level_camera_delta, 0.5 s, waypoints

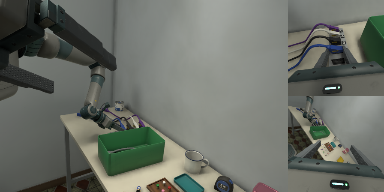R -113 77 340, 45 47 76, 87 -42 -25, 128. L -90 573 1100, 67 59 45, 56 -1 -83, 55. Camera 627, 2 30 95, 100 -8 0

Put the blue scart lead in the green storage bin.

R501500503500500500500 L497486502501500500491
